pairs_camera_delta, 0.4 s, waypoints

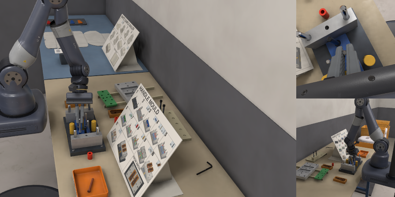R -298 96 1397, 1 100 -6, -99 0 -14, 6. Base. Camera 899, 7 -87 -49

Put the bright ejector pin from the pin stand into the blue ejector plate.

position x=-1 y=+4 z=+2 rotation rx=+0.1 ry=+0.0 rz=-0.1 grip=-6 | base forward=+0 left=+0 turn_left=+0.0
